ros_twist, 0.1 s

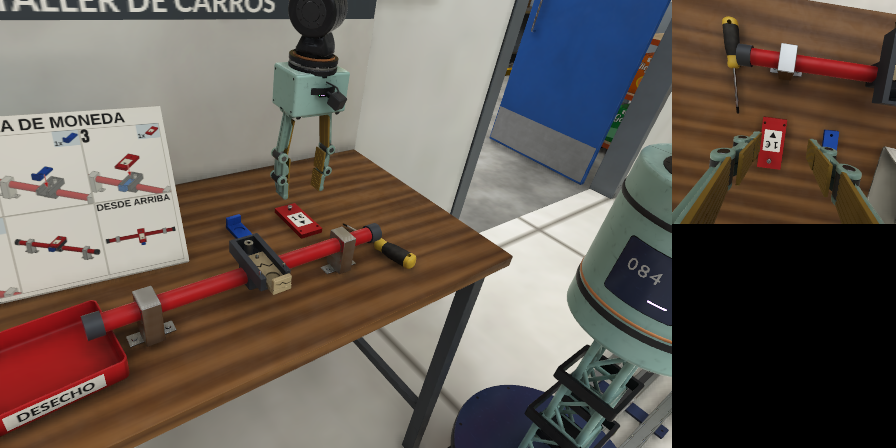R 486 -571 948, 1 -1 -100, 100 -1 1, 75. Base. Camera 980 128 1420, -55 -63 -55, -80 59 12

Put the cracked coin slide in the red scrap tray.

twist: {linear: {x: 0.153, y: 0.198, z: 0.071}, angular: {x: 0.00, y: 0.00, z: 0.00}}
gripper: {position: 0.075}
cmd_vel: {linear: {x: 0.000, y: 0.000}, angular: {z: 0.00}}
